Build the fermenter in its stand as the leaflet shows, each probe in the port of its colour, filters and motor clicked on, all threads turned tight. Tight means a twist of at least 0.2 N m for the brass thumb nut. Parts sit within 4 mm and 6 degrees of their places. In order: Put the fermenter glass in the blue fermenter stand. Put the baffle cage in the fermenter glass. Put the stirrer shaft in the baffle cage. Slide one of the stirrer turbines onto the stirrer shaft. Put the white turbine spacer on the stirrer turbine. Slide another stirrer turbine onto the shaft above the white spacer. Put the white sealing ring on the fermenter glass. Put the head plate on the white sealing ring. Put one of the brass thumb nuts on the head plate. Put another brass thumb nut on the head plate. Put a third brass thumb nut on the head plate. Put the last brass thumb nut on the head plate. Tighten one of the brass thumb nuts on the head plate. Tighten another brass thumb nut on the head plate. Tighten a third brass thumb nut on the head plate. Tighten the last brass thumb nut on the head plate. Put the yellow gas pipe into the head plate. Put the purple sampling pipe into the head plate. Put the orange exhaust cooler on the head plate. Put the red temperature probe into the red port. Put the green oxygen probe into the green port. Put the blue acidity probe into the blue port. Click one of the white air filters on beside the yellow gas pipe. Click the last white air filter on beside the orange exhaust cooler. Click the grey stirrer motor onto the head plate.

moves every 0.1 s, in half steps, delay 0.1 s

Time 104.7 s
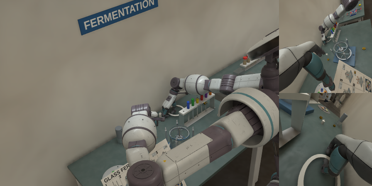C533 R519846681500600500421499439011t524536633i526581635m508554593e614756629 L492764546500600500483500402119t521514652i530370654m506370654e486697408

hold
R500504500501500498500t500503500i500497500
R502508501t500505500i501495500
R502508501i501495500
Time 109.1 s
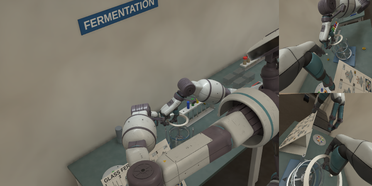C533 R514787578493600498405493469000t523545632i528569634m508556579e640781621 L491764546500600500483500402119t521514652i530370654m506370654e486697408

R501552483
R501536496t504521488i504480488
R500518500
R500508500500502500500
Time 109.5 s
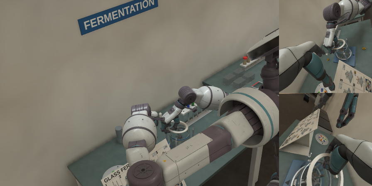C533 R514795576493600498405493469000t523549630i528565633m508556579e642784618 L492764546500600500483500402119t521514652i530370654m506370654e486697408

hold
hold
R501500498501512498500
R504504495500526497500
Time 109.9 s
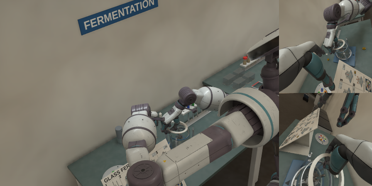C533 R514795576493600498404493472000t522549630i528565633m508556579e643785617 L491764546500600500483500402119t521514652i530370654m506370654e486697408

R503506492500530497500
R503506492500528497500
R502512497
R501518498
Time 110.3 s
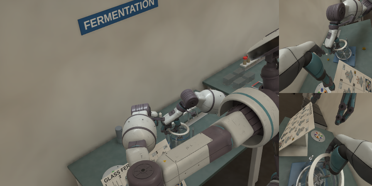C533 R515797575495600499401495490000t522549631i528565633m508556579e643789613 L491764546500600500483500402119t522514652i530370654m506370654e486697408

R503516502
R506512505501500498500
R508508506
R509506504502500497500
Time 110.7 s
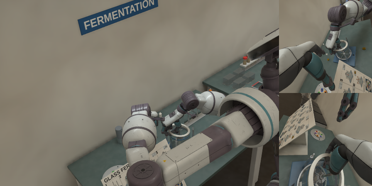C533 R516799576495600499401495490000t522549631i528565633m508556579e644789613 L491764546500600500483500402119t521514652i530370654m506370654e486697408

R506508502504500495500
R502510501505500494500
hold
hold
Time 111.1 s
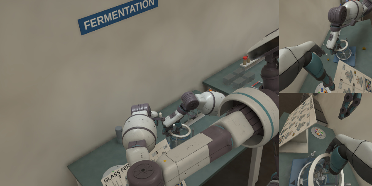C533 R517801576498600502401499490000t522549631i528565633m508556579e644789613 L491764546500600500483500402119t521514652i530370654m506370654e486697408

hold
hold
Rt503511495i502489494
Rt500501500i500499500
R501500498t500499500i500500499
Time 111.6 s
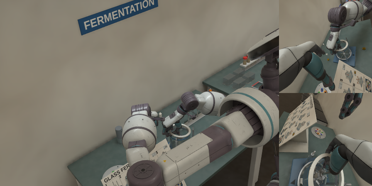C533 R517801576498600502401499490000t522548631i528566634m508556579e644789613 L492764546500600500483500402119t521514652i530370654m506370654e486697408

Ri500500499
Rt500500499i500500499
Rt501499499i500501499
Rt501495500i500505500m500500501
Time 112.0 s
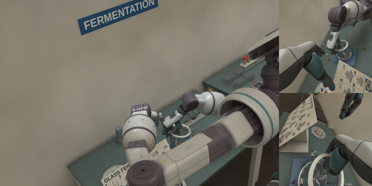C533 R517801576499600502401499490000t522546631i528567633m508556579e644789613 L492764546500600500483500402119t521514652i530370654m506370654e486697408

Rt502492502i499509501m500499506
Rt502492502i498510502m500498509
Rt501497502i498505502m500498509
Rm500500507
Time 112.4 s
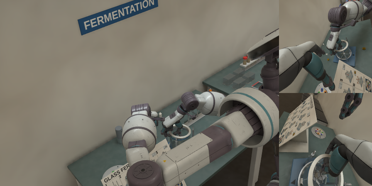C533 R517801576499600502401499490007t524538633i526577635m508554587e644789613 L491764546500600500483500402119t521514652i530370654m506370654e486697408

Ri500499500m500501505
Rm500500503
Rm500500502
R497500500
R494500501
